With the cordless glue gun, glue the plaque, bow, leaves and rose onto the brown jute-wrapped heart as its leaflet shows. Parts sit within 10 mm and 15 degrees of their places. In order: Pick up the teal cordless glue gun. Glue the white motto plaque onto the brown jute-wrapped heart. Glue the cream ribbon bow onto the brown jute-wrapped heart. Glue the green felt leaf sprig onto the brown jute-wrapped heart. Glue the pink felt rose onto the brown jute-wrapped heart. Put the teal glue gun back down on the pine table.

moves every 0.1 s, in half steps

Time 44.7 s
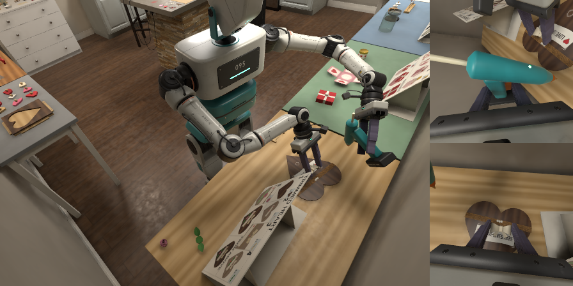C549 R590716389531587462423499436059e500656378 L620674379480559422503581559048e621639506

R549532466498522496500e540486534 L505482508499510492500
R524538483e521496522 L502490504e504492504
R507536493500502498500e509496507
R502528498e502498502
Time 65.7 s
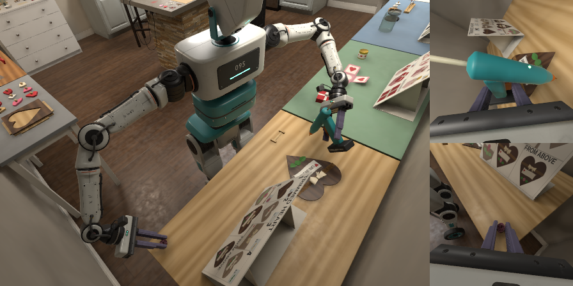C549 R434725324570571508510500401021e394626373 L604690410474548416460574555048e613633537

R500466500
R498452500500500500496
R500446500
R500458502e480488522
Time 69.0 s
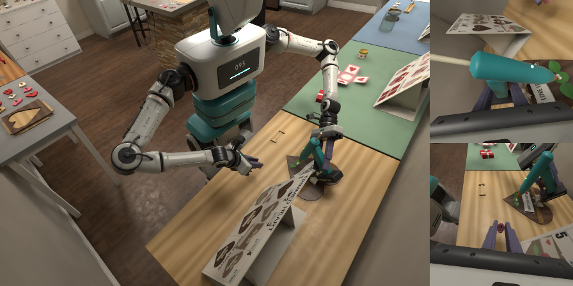C549 R533710402559571538554500416020e426635354 L589705384473548416461574555040e618647511

R570498553500492500500 L502498502498500500510
R553500540500494500500 L500498500498500500509
R537500528500496498500e550510495 L500500502500500500497
R518500514e526502497
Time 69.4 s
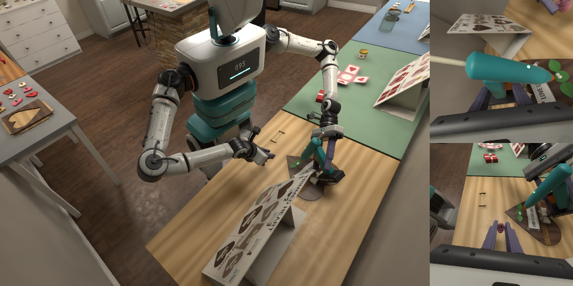C549 R545710412557571541558500419020e442640352 L590705384473547416461574554051e618648511

R504498504500500500500e506500499 L498498500
hold
hold
hold
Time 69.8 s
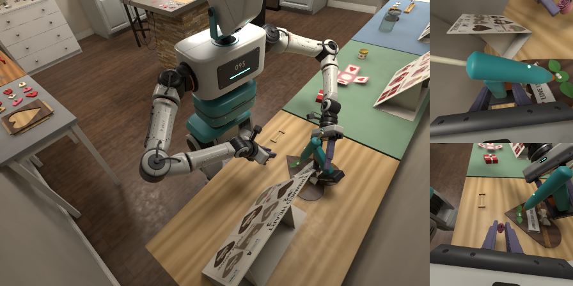C549 R546709412557571541558500419020e443640352 L590704384473547416461574554049e618647511

hold
L500476502
R504502500 L499452506502500502500
R522504500 L496440517506504503500
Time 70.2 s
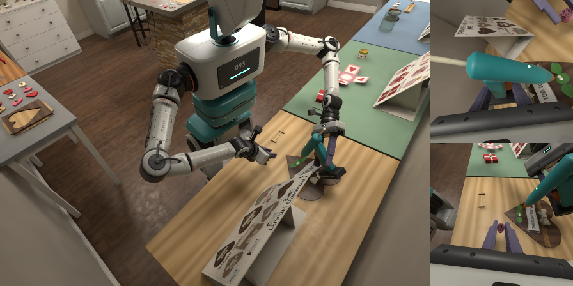C549 R547710412557571541558500419020e444640352 L589698385472548417460573556049e619645512

R544504499 L489440527513510509500
R570508498 L484446540519514512500
R590510498 L479452551524518515500
R599512499 L478456555526518517500
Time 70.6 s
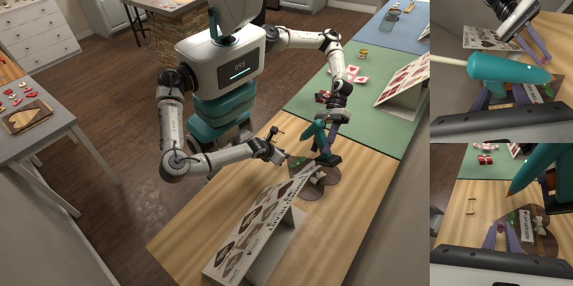C549 R564712412557571542559501419020e458642352 L586687395458557429461559571049e620638516

R598518497 L478458555526518515500e505470506
R576530496 L478458557526520513500
R548540497 L480458559528520513500
R522540498 L478458559530518513500
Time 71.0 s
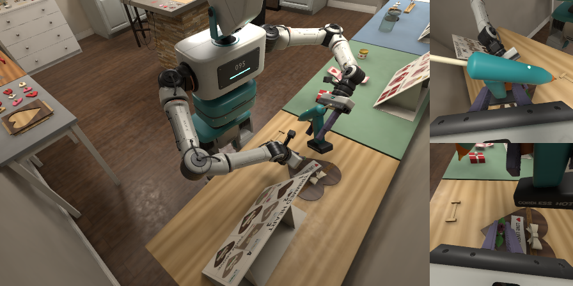C549 R578719412557571542559500419020e473647357 L581678408443565449467538586049e621632517

R506534499e507514507 L478456557529518511500
R500526498e504506504 L480458557529520511500
R500518500 L482458558529518511500
L484460556527518507500
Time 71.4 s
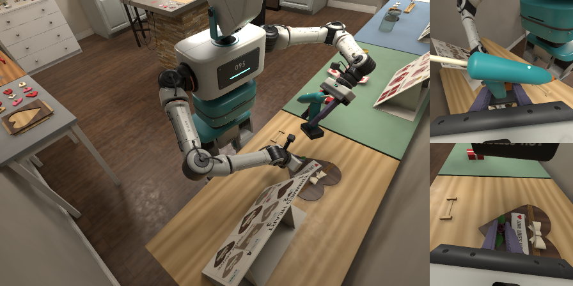C549 R579723411558570541558500419020e474649358 L577668421433569473477516596049e622629514

L485462550525516505500
L488470538521512506500
L493480527517510504500
L498490514
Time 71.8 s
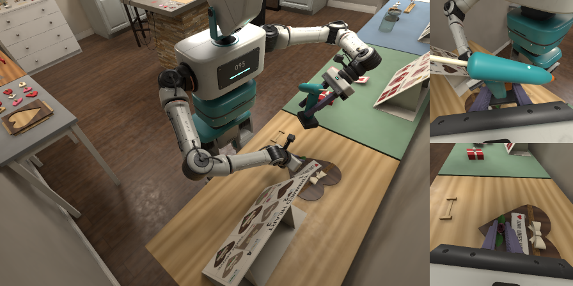C549 R579723411558570541558500419020e474649358 L575663428429570489486501599049e623626511

hold
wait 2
R498504500
R498502500500500502515
L500498500
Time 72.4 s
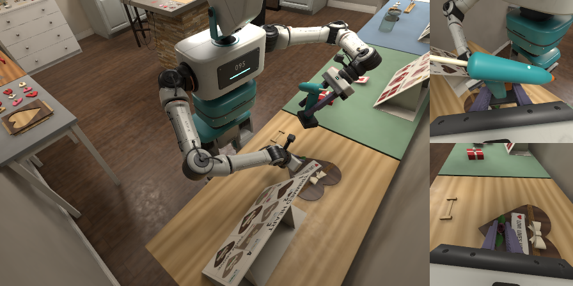C549 R579723411557571542558500419020e474649358 L575663428429570489486501599049e623626510

hold
hold
R500500502
hold
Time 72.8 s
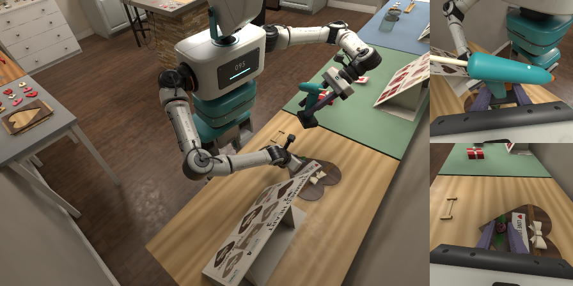C549 R578723411557571541558500419035e474649358 L575663428429570489486501599049e623626510

R500494500
R500478500
R500460498
R499448494500502500500
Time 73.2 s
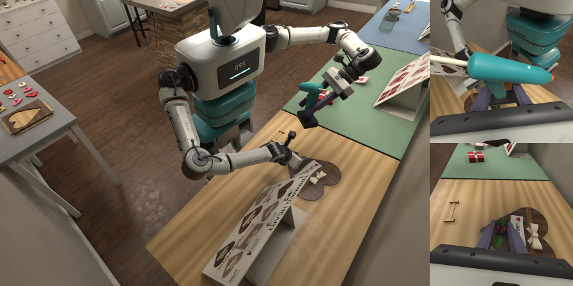C549 R578717411557571541558500419035e474647357 L575663428429570489486501599049e623626510

R501440488500504500524
R501428474500510500500
R502416462500514500500
R501402454500518500500
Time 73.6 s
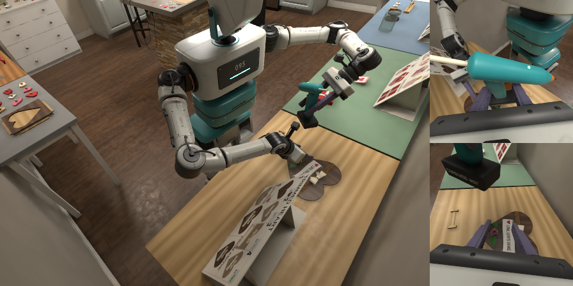C549 R579700404561571536551500414059e470638353 L575663428429570489486501599049e623626510

R500394448500522500500e474438483
R502390443500522500500e472436485
R502388443500522500500e473438489
R501392439500522500500e477442492
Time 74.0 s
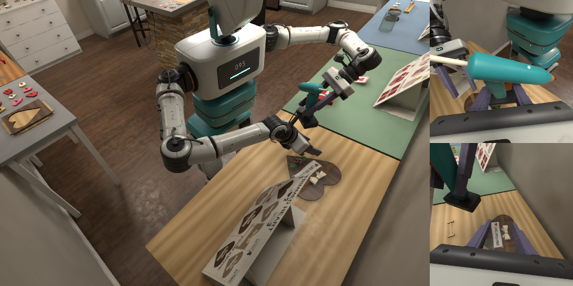C549 R579675392566571525535500406059e464625350 L575663428429570489486501599049e623626510

R501394436500522500500e477442496 L498500498
R501396432500522500500 L481510490500504500500
R502396427500522500500 L460518480500508500500e502506468
R500400424500522500500 L440528470502512500500e502508449
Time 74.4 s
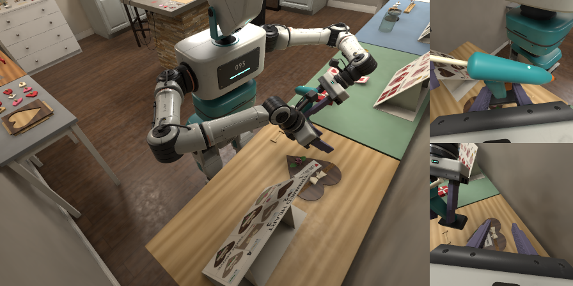C549 R579652376570571513518500402059e460612350 L569666425429570492490501599049e623627507

R499404422500522500500 L430536463500516500500e501514432
R500416428500520500500 L421540460500518500500e495522418
R501430437500516500500 L421540458500518500500e489524415
R499448452500512500500 L419540459500516500500e482522411
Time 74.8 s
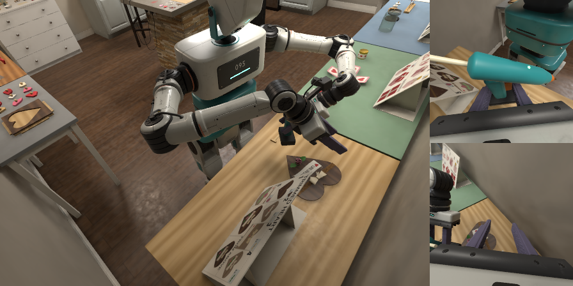C549 R579634361571571504505501400059e458604351 L551675416428570502504500600049e622632489

R498466468500510500500 L419540459500516500500e476524412
R500482484 L421540458500516500500e471524415
L419540459498516500500e462522414
R500500500 L419542459498518500500e454522412
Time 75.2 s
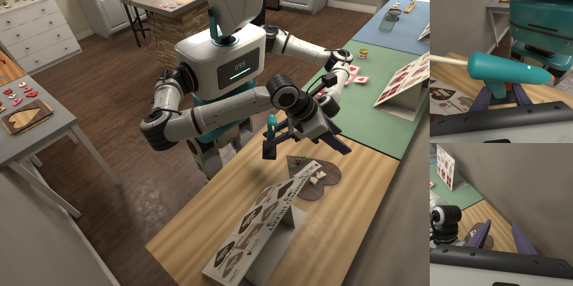C549 R579631358570571501501501400059e459602352 L533685407429569512517500598049e615637469

L419542459500518500500
L421540458500516500500
R500500500 L421540458500516500500
L421540458498516500500
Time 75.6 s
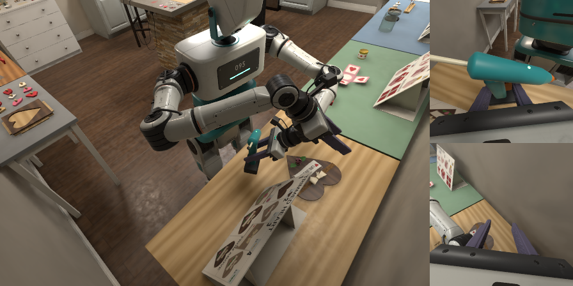C549 R579631358570571501501501400059e459602352 L515694398431569523531500595049e601642450

L421542458498516500500
L423542458500516498500
L427544460500516498500
L442548468498512500500
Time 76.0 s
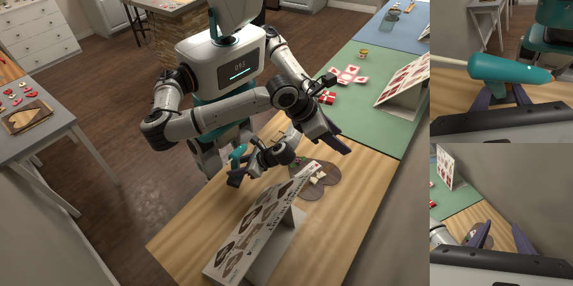C549 R579631358571571501501501400059e459602352 L498704389435569532543499590049e579646435

L461550478498508500500
L483546488
L498538496
L504528500
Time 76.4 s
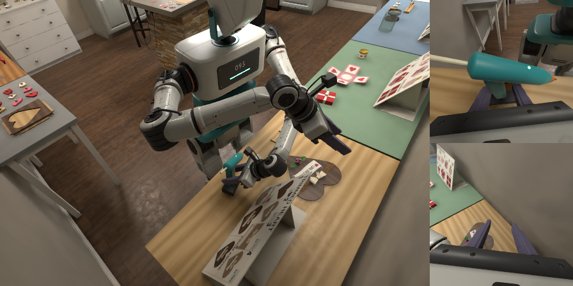C549 R579631358571571501501501400059e459602352 L494714387436569533545500589049e568650432

L502518500
hold
hold
hold
L500498500
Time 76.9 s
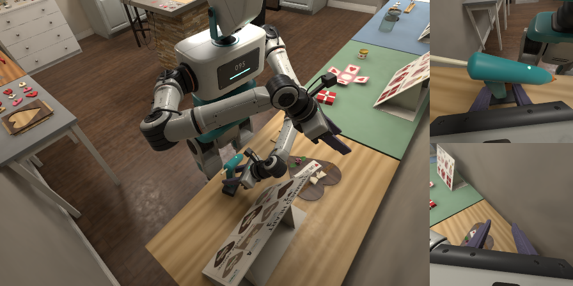C549 R579631358571571501501501400059e459602352 L494715387436569533545500589049e567651432

hold
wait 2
L500500500500500500525
hold
hold
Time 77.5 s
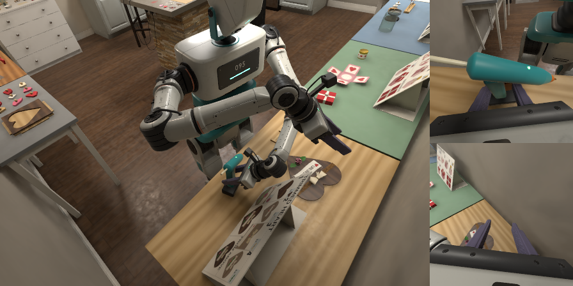C549 R579631358571571501501501400059e459602352 L494715387436569532545500589061e567651433

hold
hold
hold
L508494497
L521480488
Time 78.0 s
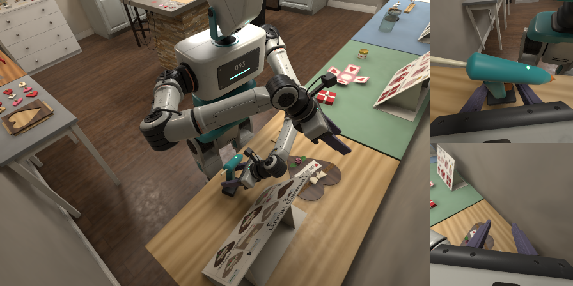C549 R579631358571571501501501400059e459602352 L495714387436570532545500589074e568651432

L536466480
L548452477
L553440474
L548432479
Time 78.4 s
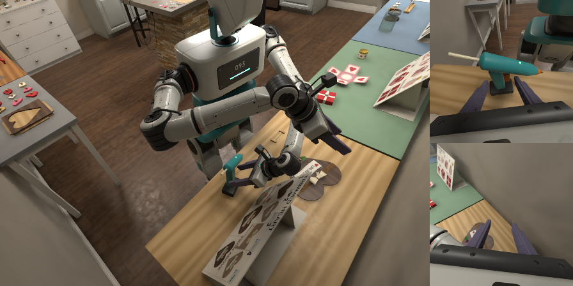C549 R579631358571571501501501400059e459602352 L505704382436570532545500589074e570645431

L532430497
L498428522
L476436539
L474452537
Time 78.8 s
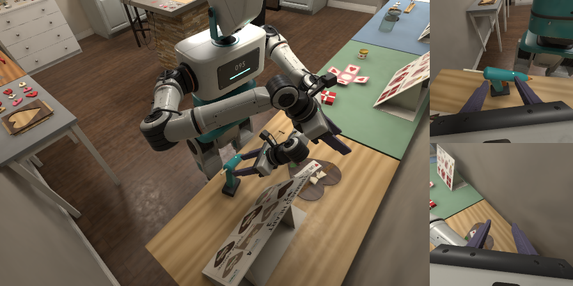C549 R579631358571571501501501400059e459602352 L506689385436570532545500589074e579639433

L481470524
L489486511
hold
hold
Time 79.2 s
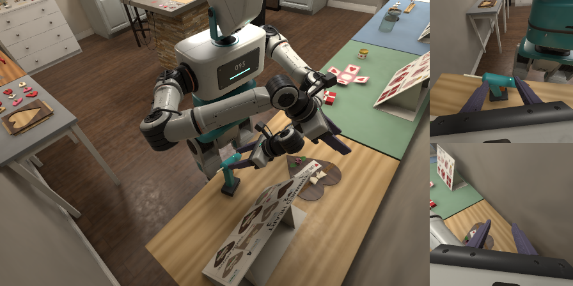C549 R579631358571571501501501400059e459602352 L503685389436570532545500589074e581638434

hold
hold
hold
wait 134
R500480500500500500510 L506498497
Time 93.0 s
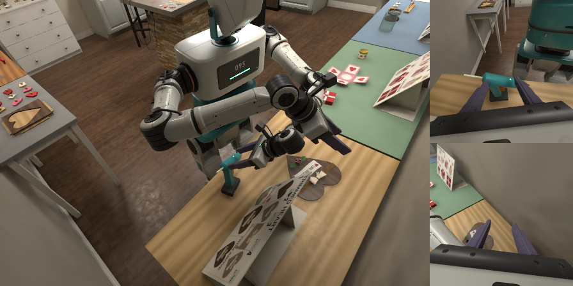C549 R579631358570571501501501400059e459602352 L504685389436570532545500589074e581638434

R500458500 L510498495
R500438500 L511496493
R500424500 L509496493
R500422500 L511492495
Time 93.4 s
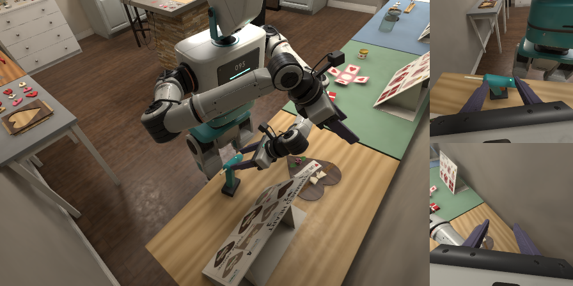C549 R579616358571571501501501400069e461597353 L506684387436570533545500589074e581637433

R500428500 L516488496
R500444500 L526476495
R500462502 L534464496
R500480500 L534462498
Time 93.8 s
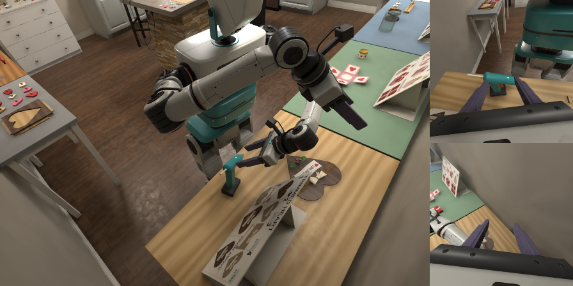C549 R579606358570571501501501400069e464592356 L511679386436570532545500589074e583634434

R502494500 L528468499
L516480498
hold
hold
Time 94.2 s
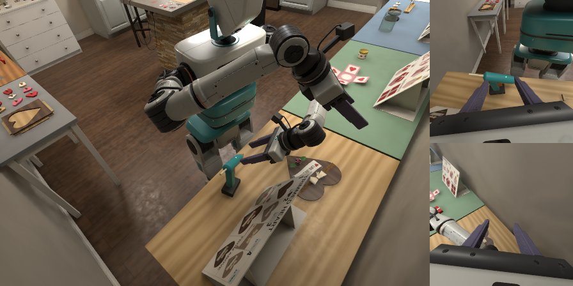C549 R579605358571571501501501400069e464591356 L515674386436570532545500589074e585632434

hold
hold
hold
hold
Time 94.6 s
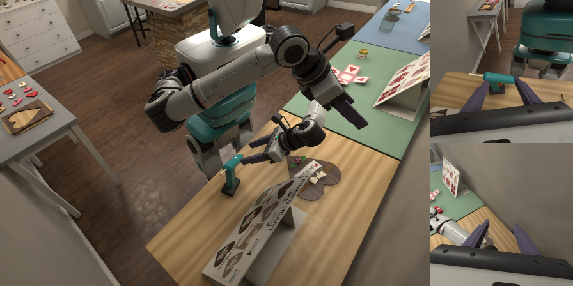C549 R579605358571571501501501400069e464591356 L515674386436570532545500589074e585632434

hold
hold
hold
hold
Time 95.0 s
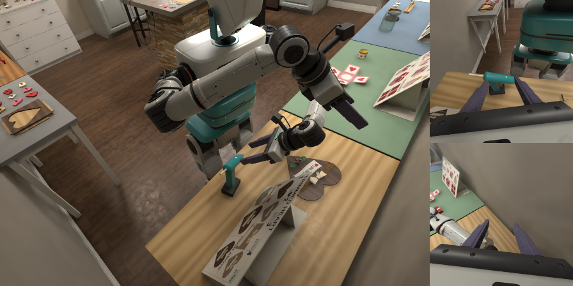C549 R579605358571571501501501400069e464591356 L515674386436570532545500589074e585632434

done
